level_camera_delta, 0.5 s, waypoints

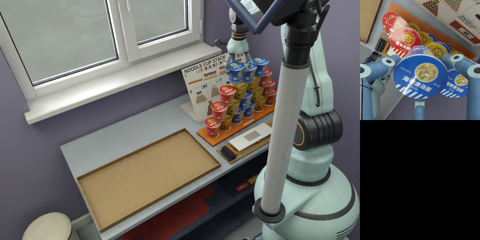R 225 668 1138, 0 100 1, 82 -1 58, 69, tips 0 -42 146, 37 22 146, -37 21 146. Base. Camera 1014, -3 65 76, 100 4 0

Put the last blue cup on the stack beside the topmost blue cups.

R498525502500500500485t500509498i486493497m512493497
